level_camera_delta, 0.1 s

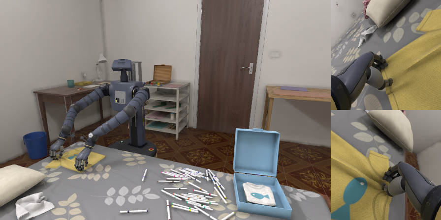R -815 778 1388, -1 100 -1, -49 -2 -87, 11, tips 16 37 122, 21 61 123, 4 64 124, -12 61 122, -28 63 109. L -581 776 1258, 0 100 -1, 49 1 87, 41, tips 15 -19 124, 21 -76 125, 4 -73 125, -13 -72 122, -27 -74 110. Base. Camera 791, 0 28 96, 100 0 0

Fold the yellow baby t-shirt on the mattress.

R500506501501500500508t499495502i500503501m500501501l500500500 L500504500501500500470t503475494i500513498m500507498r500502500l500502500 B500500500
